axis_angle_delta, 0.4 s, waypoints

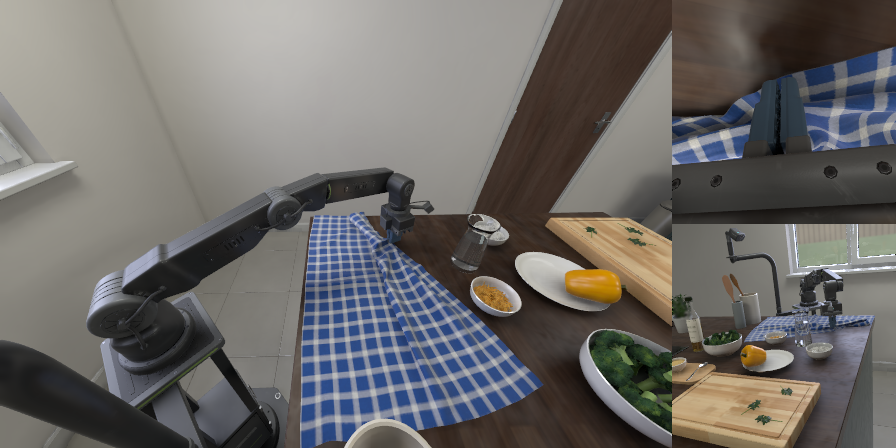R 611 -196 34, 6 -2 -100, -40 -92 -1, 2. Camera 83 -440 492, 59 55 -59, 69 -73 0

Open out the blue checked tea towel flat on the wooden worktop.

position: 4.8 -3.5 3.1; rotation: -0.24 -0.96 -0.13 25.9; gripper: 0.2
